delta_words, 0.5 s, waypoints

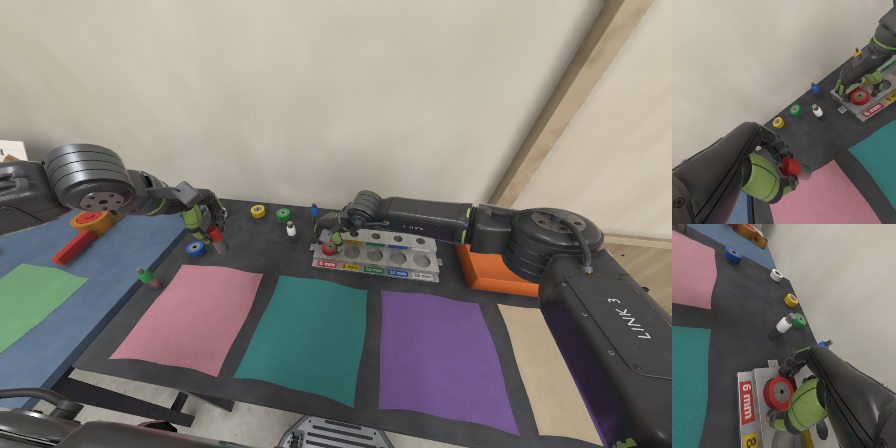R -19 505 438, 0 100 0, -69 0 72, 52, tips 15 13 125, 24 80 126, 7 81 125, -10 41 63, -22 39 59. L -265 344 338, 1 100 0, -15 0 -99, 17, tips 16 -27 125, 24 -61 125, 7 -58 125, -10 -43 56, -22 -42 51. Base. Head 9 43. Camera 1397, 0 69 73, 100 0 0

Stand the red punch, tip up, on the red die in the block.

R right 11 up 43 near 3 cw 1 open 3t500499500i500500500m500504501r500500502l500500500 L away 1 close 16t501479493i498511496m498511495r500501500l500500500 B500500500
